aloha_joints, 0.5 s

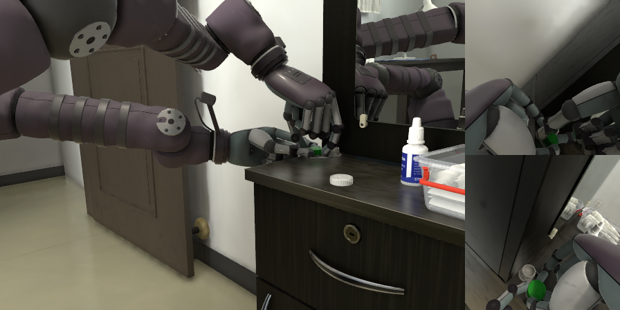R joints 19 51 37 64 -88 86 122, 771 -398 638, 23 -1 -97, -4 -100 0, 11, tips 15 24 139, 15 61 140, 7 38 65, -9 36 57, -23 36 51. L joints -20 87 45 40 -33 -4 55, 774 -391 633, 2 -99 -13, -100 -2 1, 12, tips 16 -21 139, 14 -58 140, 7 -37 65, -10 -37 57, -23 -35 52. Torso joints 111. Camera 93 -680 789, 81 54 -21, 55 -84 -4
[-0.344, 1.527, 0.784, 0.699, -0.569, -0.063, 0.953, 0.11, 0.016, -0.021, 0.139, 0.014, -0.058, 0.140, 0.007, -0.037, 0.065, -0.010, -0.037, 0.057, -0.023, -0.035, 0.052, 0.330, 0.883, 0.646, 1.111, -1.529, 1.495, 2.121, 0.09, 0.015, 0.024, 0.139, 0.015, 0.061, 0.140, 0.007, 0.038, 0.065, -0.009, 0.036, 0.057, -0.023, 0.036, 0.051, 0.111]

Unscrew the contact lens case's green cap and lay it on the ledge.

[-0.351, 1.557, 0.824, 0.641, -0.613, -0.034, 0.957, 0.00, 0.020, -0.061, 0.124, 0.020, -0.027, 0.123, 0.007, -0.037, 0.066, -0.009, -0.036, 0.058, -0.023, -0.035, 0.052, 0.330, 0.888, 0.644, 1.104, -1.529, 1.496, 2.121, 0.00, 0.021, 0.067, 0.119, 0.021, 0.019, 0.115, 0.007, 0.038, 0.065, -0.009, 0.036, 0.057, -0.023, 0.035, 0.052, 0.110]
